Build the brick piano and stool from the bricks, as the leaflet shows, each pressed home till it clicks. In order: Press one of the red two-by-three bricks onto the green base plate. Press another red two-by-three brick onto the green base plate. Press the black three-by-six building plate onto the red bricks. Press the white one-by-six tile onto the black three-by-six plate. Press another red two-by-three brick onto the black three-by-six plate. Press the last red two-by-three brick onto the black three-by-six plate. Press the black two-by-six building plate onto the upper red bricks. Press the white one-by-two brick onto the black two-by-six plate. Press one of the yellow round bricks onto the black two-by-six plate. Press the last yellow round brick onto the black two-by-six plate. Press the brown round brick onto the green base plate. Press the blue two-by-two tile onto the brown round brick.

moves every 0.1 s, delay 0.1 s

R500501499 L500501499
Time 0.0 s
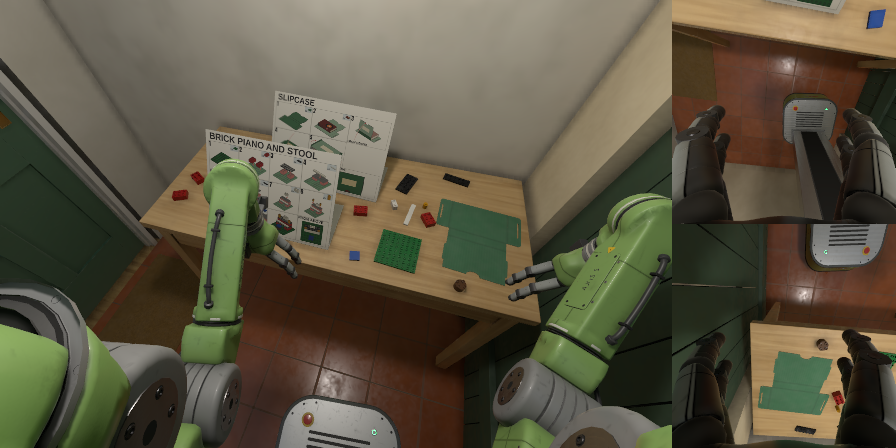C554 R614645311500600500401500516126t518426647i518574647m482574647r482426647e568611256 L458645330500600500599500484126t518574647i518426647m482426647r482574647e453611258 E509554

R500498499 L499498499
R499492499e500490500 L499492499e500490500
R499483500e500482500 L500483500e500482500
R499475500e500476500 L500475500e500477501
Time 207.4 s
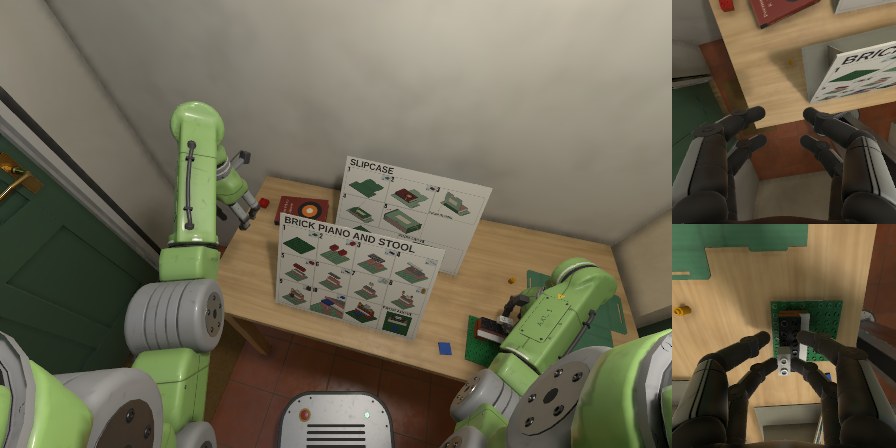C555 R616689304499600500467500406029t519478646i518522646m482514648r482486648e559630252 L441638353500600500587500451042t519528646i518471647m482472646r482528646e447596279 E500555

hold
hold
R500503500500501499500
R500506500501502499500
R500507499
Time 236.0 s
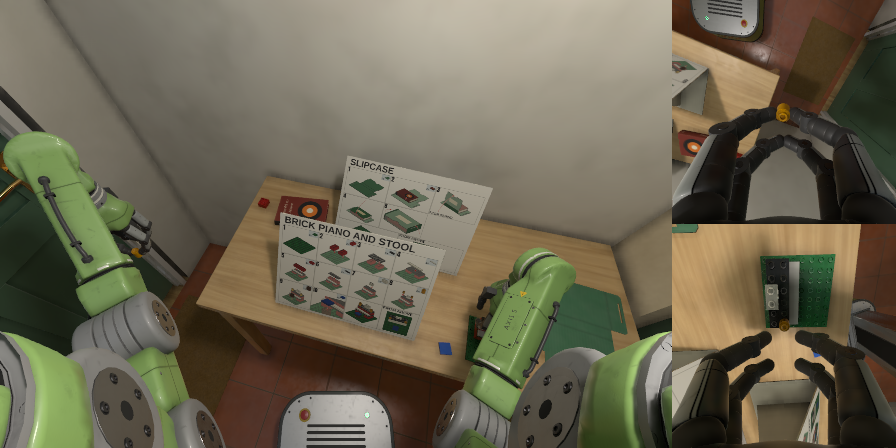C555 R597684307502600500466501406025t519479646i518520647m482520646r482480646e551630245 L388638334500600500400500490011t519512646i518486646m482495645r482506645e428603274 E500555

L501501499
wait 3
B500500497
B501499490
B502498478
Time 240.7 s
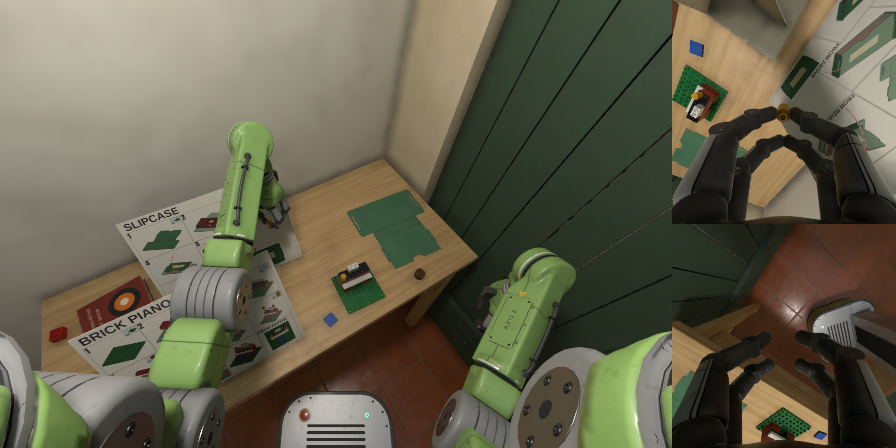C555 R597684307502600500466501406025t519479646i518520647m482520646r482480646e551630245 L460657365500600499414500550011t519512646i518486646m482495645r482506645e453606289 E500555

L554513499501512499500
L554513496501512500500
L553512493501512500500
L553511491500513499500
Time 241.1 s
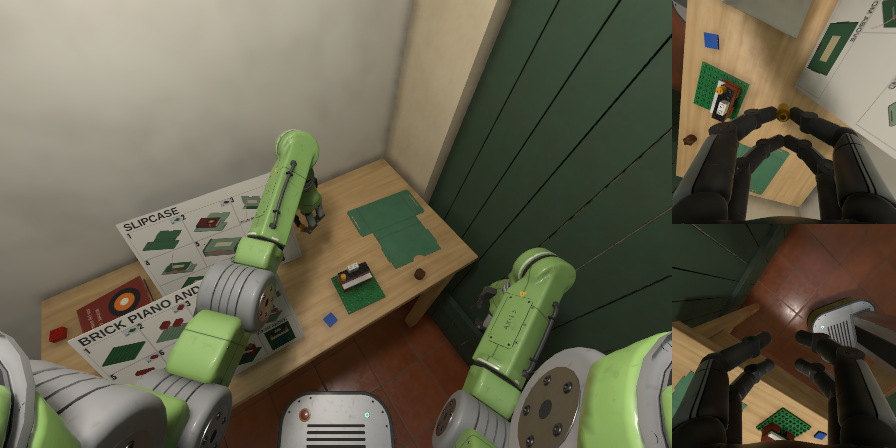C555 R597684307502600500466501406025t519479646i518520647m482520646r482480646e551631245 L482662365499600500424500565011t519512646i518486646m482495645r482506645e462608291 E500555

L553511489500512499500
L552512487500512499500
L552513484500512499500
L550514482500512499500
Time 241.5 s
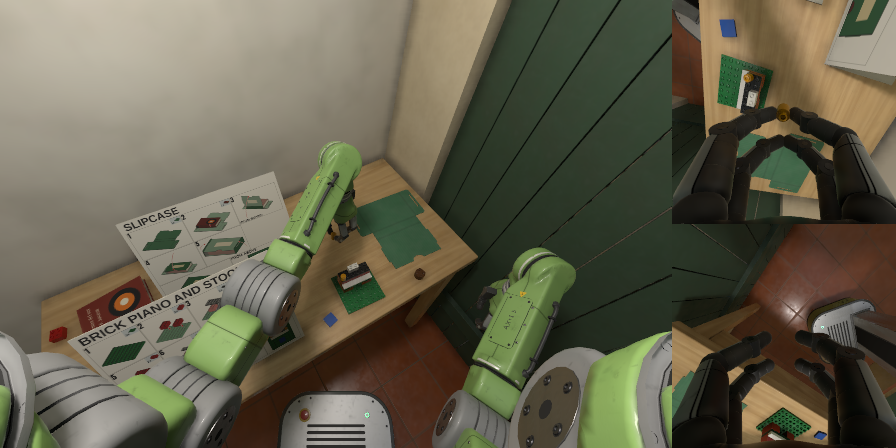C555 R597684307502600500466501406025t519479646i518520647m482520646r482480646e550630245 L504666360500600499436501577011t519512646i518486646m482495645r482506645e471608291 E500555

Re500499500 L548516481501512499500e521508495
L542521481501512499500
L535526483500511499500
L523528488500509499500
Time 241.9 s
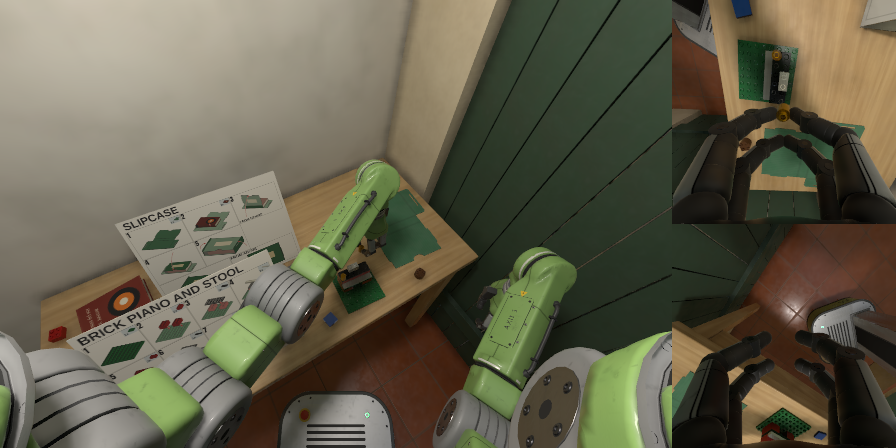C555 R596683307502600500466501406025t519479646i518520647m482520646r482480646e550630245 L523673353500600499451500587011t519512646i518486646m482495645r482506645e479610289 E500555

L511530493500507500500
L503526497
L500520499501501499500
L499511499
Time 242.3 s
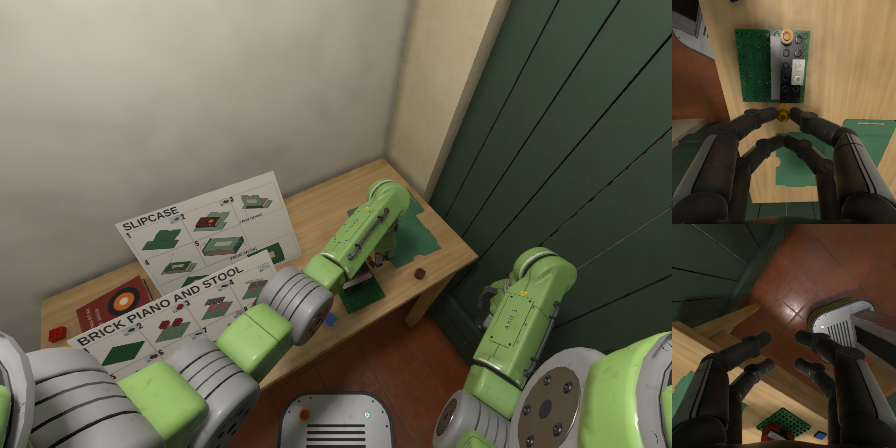C555 R596683307502600500466501406025t519479646i518520647m482520646r482480646e550630245 L528684350499600499458501591011t519512646i518486646m482495645r482506645e483612289 E500555

hold
hold
hold
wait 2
L499501500
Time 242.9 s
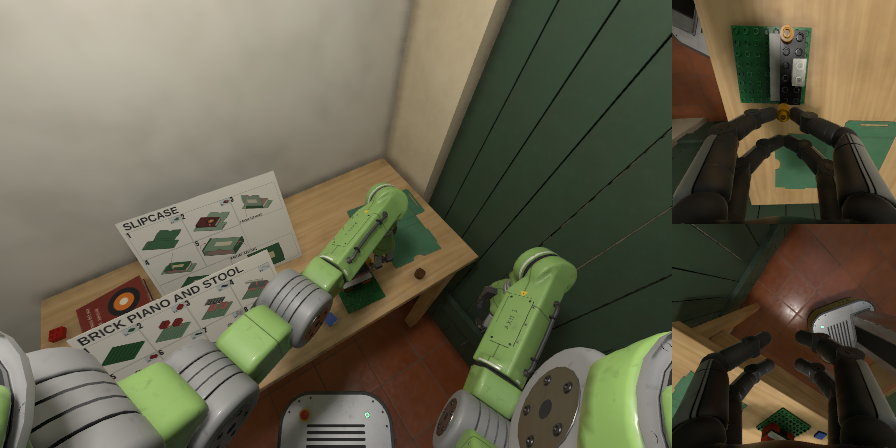C555 R597683307502600500466501406025t519479646i518520647m482520646r482480646e550630245 L528686350500600500458500591011t519512646i518486646m482495645r482506645e483614288 E500555

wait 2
L499500499
hold
L499501499
L499507499
L498512499
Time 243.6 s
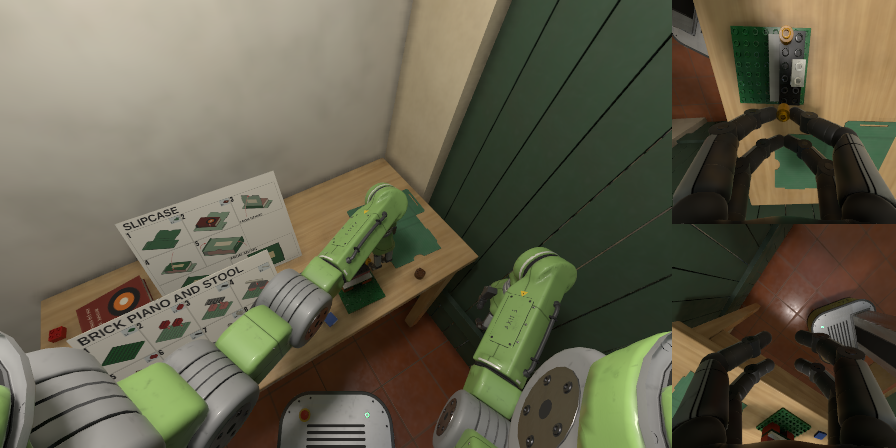C555 R597683307502600500466501406025t519479646i518520647m482520646r482480646e550630245 L528686350500600500458500591011t519512646i518486646m482495645r482506645e483614289 E500555

L498512499
L499509499500500500500
L500508499
L500508499
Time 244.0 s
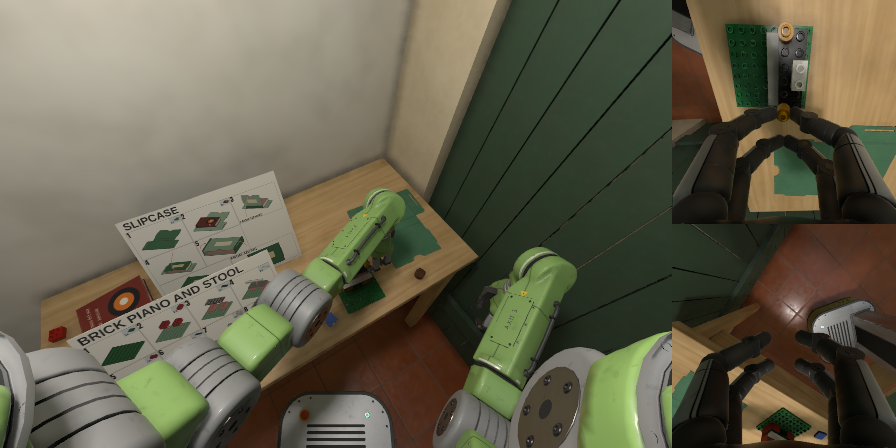C555 R597683307502600500466501406025t519479646i518520647m482520646r482480646e550630245 L527691350500600499458501591011t519512646i518486646m482495645r482506645e483615289 E500555

L500506499
L499505499
hold
hold
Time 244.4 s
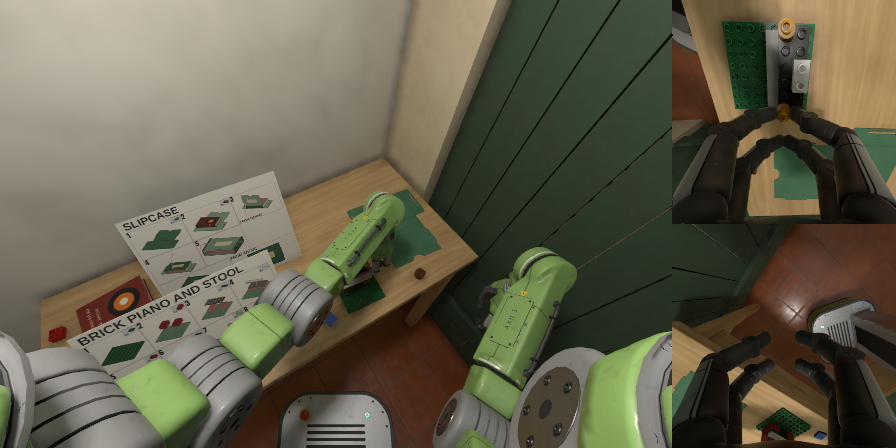C555 R596683307502600500466501406025t519479646i518520647m482520646r482480646e550630245 L527693350500600499458501591011t519512646i518486646m482495645r482506645e483615289 E500555

hold
L500501500
hold
L500502500
L500502499
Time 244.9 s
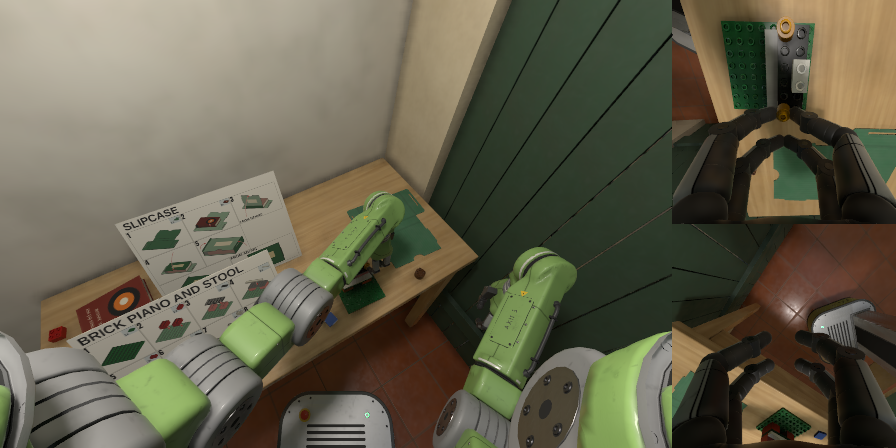C555 R596683307502600500466501406025t519479646i518520647m482520646r482480646e550630245 L527693350500600499458501591011t519512646i518486646m482495645r482506645e483615289 E500555

L500503499
L499504499
L499504499
L499505499
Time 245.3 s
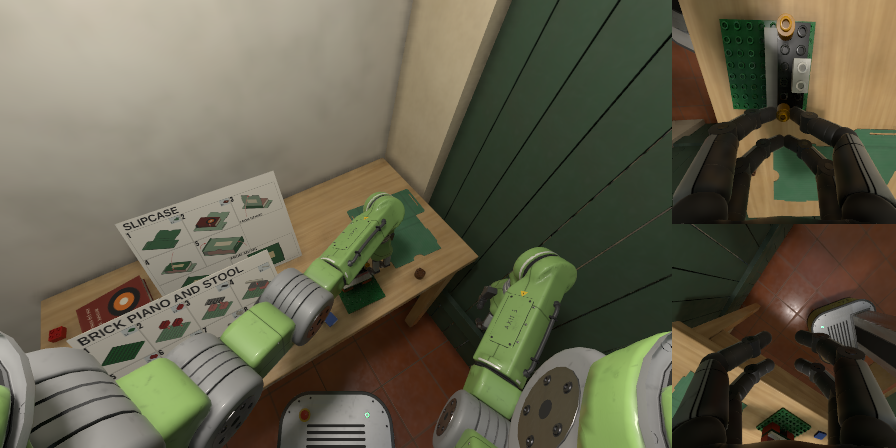C555 R597683307502600500466501406025t519479646i518520647m482520646r482480646e550630245 L527694350500600499458501591010t519512646i518485646m482495645r482506645e483615290 E500555

L499506499
L499506499
hold
hold
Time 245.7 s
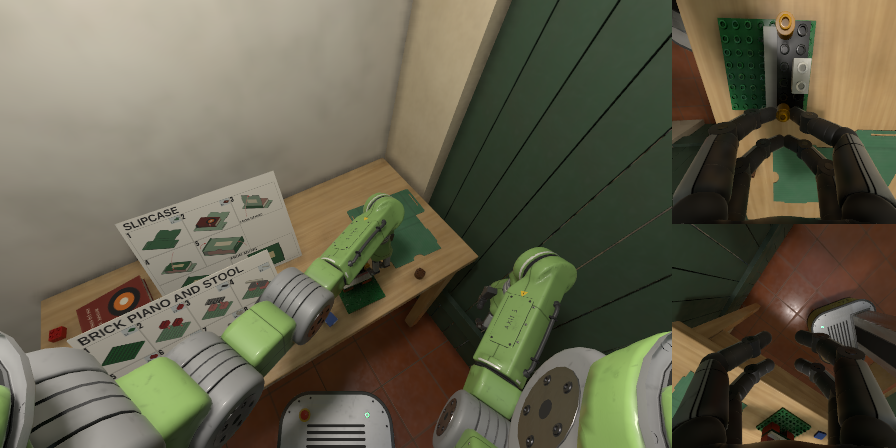C555 R597683307502600500466501406025t519479646i518520647m482520646r482480646e550630245 L527695351500600499458500591010t519512646i518486646m482495645r482506645e484615290 E500555

L499502499
L499500499
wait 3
Lt500495498i500508497m500507497r500493497
Lt500499500i500501500m500501500r500499500
Lt500501500i500499500m500499500r500501500
Lt500501500i500498500m500498500r500501500
Lt500502500i500498500r500502500
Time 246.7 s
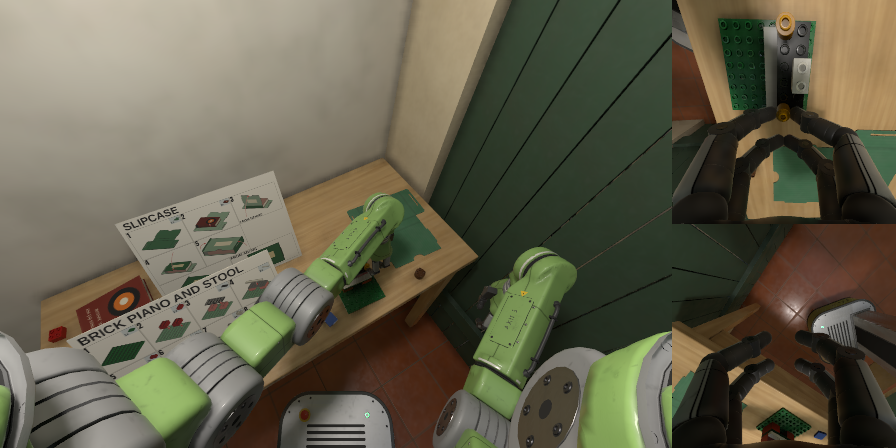C555 R597683307502600500466501406025t519479646i518520647m482520646r482480646e550630245 L527695350500600499458501591014t519513646i518484647m482493646r482507646e483615290 E500555

Lt500503500i500498500m500498500r500503500
L500500499t500508500i500494500m500489500r500511500
Lt500510500i500495500m500488500r500511500
Lt500506500i500497500
Lt500500501i500501500m500494501r500505501
